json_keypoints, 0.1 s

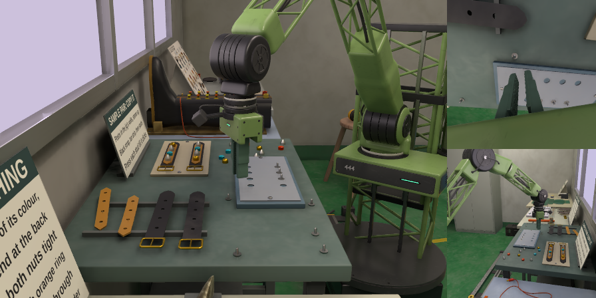R 916 5 843, 0 0 -100, -51 -86 0, 14. Base. Camera 1618 527 1181, -74 -60 -30, -63 78 0
{"arm": {"points": [916.2, 5.0, 962.9, 924.3, 19.6, 842.8, 906.9, -9.6, 842.9]}, "base": [0.0, 0.0, 0.000]}

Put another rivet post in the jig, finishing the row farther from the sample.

{"arm": {"points": [940.8, -4.2, 958.9, 950.9, 9.1, 838.8, 929.6, -17.4, 838.9]}, "base": [0.2, 0.0, 0.000]}
